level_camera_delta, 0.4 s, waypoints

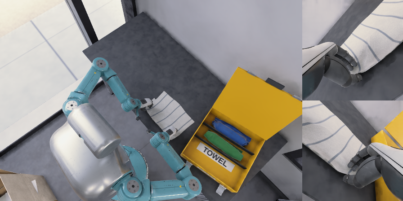R 60 1312 314, 0 100 0, 77 0 64, 22, tips 15 27 124, 21 64 125, 4 64 125. L -85 1313 498, 0 100 1, -80 0 -60, 23, tips 15 -28 124, 21 -66 125, 4 -64 125. Base. Camera 1339, -4 92 39, 100 4 0

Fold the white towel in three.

R499500499501500500509t500497500i500506500m500505500 L499500499500500500508t500503500i500497500m500494500 B500500500
